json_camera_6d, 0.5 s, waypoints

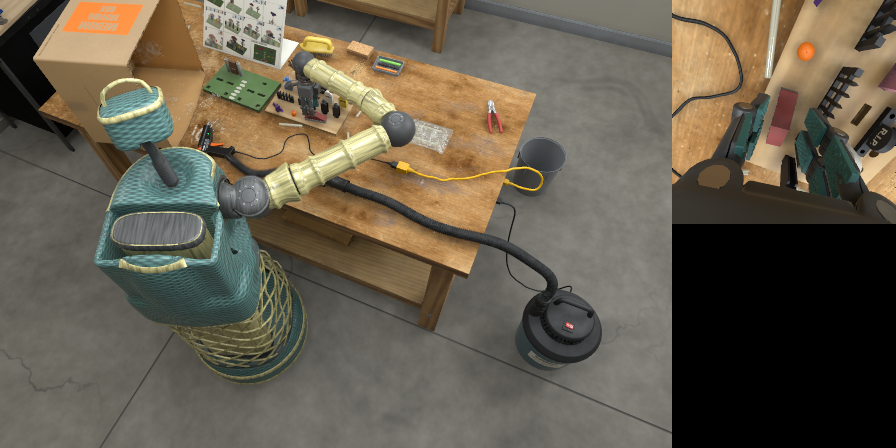R -105 -477 2053, 6 51 86, 28 -84 47, 45. Base. Camera 2486, -6 -50 -86
{"arm": {"position": [-0.105, -0.477, 2.053], "rotation": [-0.959, -0.211, 0.190, 0.278, -0.837, 0.472], "gripper": 0.045}, "base": [0.000, 0.000, 0.000]}

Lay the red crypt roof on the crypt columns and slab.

{"arm": {"position": [-0.099, -0.462, 2.074], "rotation": [-0.985, -0.110, 0.135, 0.162, -0.859, 0.486], "gripper": 0.045}, "base": [0.000, 0.000, 0.000]}
